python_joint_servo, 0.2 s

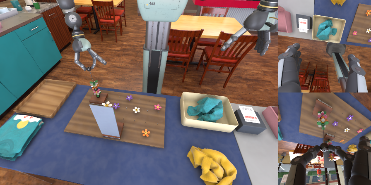R joints 99 92 -107 124 -55 -5 3, 473 -379 292, 42 24 -87, -45 89 3, 21, tips 0 -21 145, 23 94 136, 0 17 147, -23 90 139. L joints -24 137 23 115 -62 34 -127, 468 354 439, 0 0 -100, 0 -100 0, 126, tips 0 76 145, 23 -74 147, 0 -74 147, -23 -74 147. Torso joints 887. Base. Camera 1045 -38 718, -69 -7 -72, -10 99 0
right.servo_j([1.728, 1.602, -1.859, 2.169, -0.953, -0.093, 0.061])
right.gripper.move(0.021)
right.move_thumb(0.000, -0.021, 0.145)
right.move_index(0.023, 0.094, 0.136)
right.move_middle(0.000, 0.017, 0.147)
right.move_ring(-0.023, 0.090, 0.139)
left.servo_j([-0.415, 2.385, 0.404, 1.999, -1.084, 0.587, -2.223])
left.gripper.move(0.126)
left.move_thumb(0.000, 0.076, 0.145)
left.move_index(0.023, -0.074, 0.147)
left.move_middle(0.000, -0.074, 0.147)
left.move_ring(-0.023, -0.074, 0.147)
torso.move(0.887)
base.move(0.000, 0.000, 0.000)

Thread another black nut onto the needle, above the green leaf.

right.servo_j([1.671, 1.587, -1.894, 2.144, -0.870, -0.122, 0.023])
right.gripper.move(0.006)
right.move_thumb(0.000, -0.016, 0.143)
right.move_index(0.023, 0.094, 0.137)
right.move_middle(0.000, 0.009, 0.144)
right.move_ring(-0.023, 0.095, 0.135)
left.servo_j([-0.416, 2.386, 0.405, 1.998, -1.084, 0.587, -2.223])
